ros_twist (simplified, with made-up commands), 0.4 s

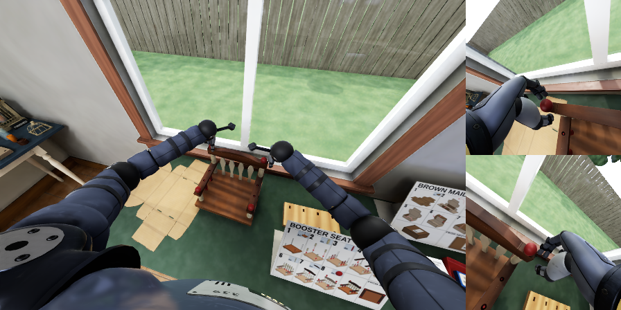R 609 -41 294, 0 0 -100, 100 -5 0, 21, tips 15 29 124, 24 65 125, 7 65 125, -10 40 66, -22 39 59. L 645 266 295, 0 -1 -100, -85 -52 0, 41, tips 15 -19 125, 24 -74 126, 6 -75 125, -10 -40 66, -21 -39 60. Base. Head 14 49. Camera 125 20 878, 63 16 -76, 25 -97 0

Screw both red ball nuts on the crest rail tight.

right_twist: {linear: {x: 0.000, y: 0.000, z: 0.000}, angular: {x: 0.00, y: 0.00, z: 0.00}}
right_gripper: {position: 0.021}
right_thumb: {thumb_x: 0.000, thumb_y: 0.000, thumb_z: 0.000}
right_index: {index_x: 0.000, index_y: 0.000, index_z: 0.000}
right_middle: {middle_x: 0.000, middle_y: 0.000, middle_z: 0.000}
right_ring: {ring_x: 0.000, ring_y: 0.000, ring_z: 0.000}
right_little: {little_x: 0.000, little_y: 0.000, little_z: 0.000}
left_twist: {linear: {x: -0.001, y: 0.000, z: 0.000}, angular: {x: 0.01, y: 0.00, z: 1.44}}
left_gripper: {position: 0.030}
left_thumb: {thumb_x: 0.000, thumb_y: -0.013, thumb_z: 0.000}
left_index: {index_x: 0.000, index_y: 0.016, index_z: 0.000}
left_middle: {middle_x: 0.000, middle_y: 0.013, middle_z: 0.000}
left_ring: {ring_x: 0.000, ring_y: 0.000, ring_z: 0.000}
left_little: {little_x: 0.000, little_y: 0.000, little_z: 0.000}
cmd_vel: {linear: {x: 0.000, y: 0.000}, angular: {z: 0.000}}
head: {pan: 0.00, tilt: 0.00}
